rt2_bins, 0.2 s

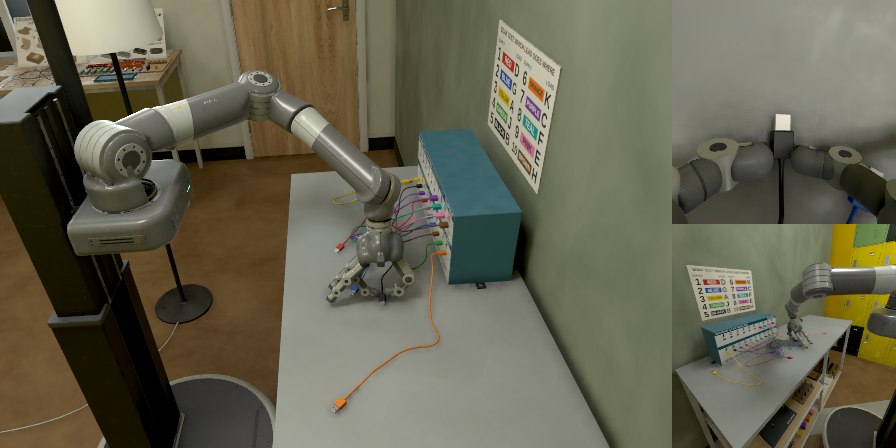R 613 -28 15, 0 -20 -98, -99 13 -3, 12, tips 0 -20 158, 30 122 159, 0 15 160, -30 123 159. Base. Camera 510 -1015 893, 0 83 -55, 100 -4 -5

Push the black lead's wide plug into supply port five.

0 128 128 129 128 128 128 255 128 130 128 128 124 131 128 125 127 128 125 131 128 128 128
